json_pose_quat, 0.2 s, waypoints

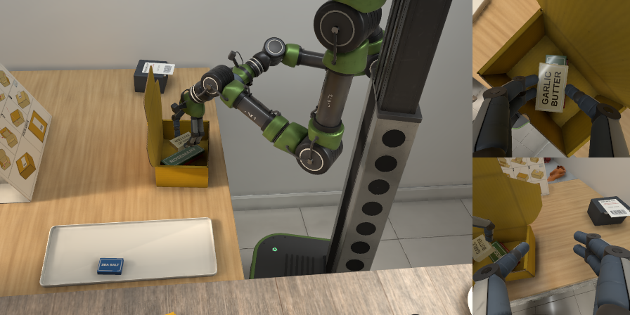R 439 -123 169, 88 7 -47, 8 -100 0, 69, tips 0 -44 145, 12 43 147, -12 43 147. L 485 84 106, 19 24 -95, 77 -64 0, 40, tips 0 29 145, 12 -28 147, -12 -28 146. Base. Camera 212 1328 1096, 7 -77 -64, -99 -13 5
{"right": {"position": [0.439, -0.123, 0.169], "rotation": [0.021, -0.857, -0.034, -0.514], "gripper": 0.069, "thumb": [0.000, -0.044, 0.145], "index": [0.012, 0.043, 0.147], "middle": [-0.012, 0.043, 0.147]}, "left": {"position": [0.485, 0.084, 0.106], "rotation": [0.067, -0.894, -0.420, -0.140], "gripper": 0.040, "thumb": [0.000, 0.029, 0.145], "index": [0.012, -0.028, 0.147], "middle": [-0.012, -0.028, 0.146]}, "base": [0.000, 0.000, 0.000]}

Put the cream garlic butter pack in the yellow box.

{"right": {"gripper": 0.070}, "left": {"position": [0.489, 0.071, 0.070], "rotation": [0.063, -0.894, -0.423, -0.136], "gripper": 0.025, "thumb": [0.000, 0.023, 0.143], "index": [0.012, -0.021, 0.145], "middle": [-0.012, -0.022, 0.145]}}
